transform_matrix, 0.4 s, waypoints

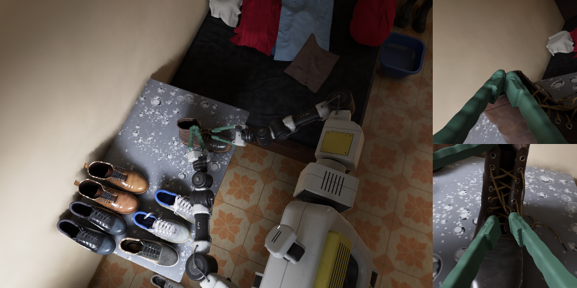R 648 -435 100, 93 15 -34, 25 -93 26, 13. L 729 -390 192, 53 -85 5, -59 -40 -70, 0. Camera 352 135 1540, 17 -34 -93, -93 -38 -4
right matrix: 0.273 0.248 0.929 0.648 0.325 -0.933 0.153 -0.435 0.905 0.260 -0.336 0.100; gripper: 0.013
left matrix: -0.617 -0.585 0.526 0.729 -0.343 -0.402 -0.849 -0.390 0.708 -0.704 0.047 0.192; gripper: 0.000

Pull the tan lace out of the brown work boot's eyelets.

right matrix: 0.270 0.251 0.929 0.644 0.324 -0.933 0.157 -0.434 0.906 0.259 -0.334 0.125; gripper: 0.009
left matrix: -0.612 -0.588 0.529 0.731 -0.350 -0.398 -0.848 -0.388 0.709 -0.704 0.038 0.184
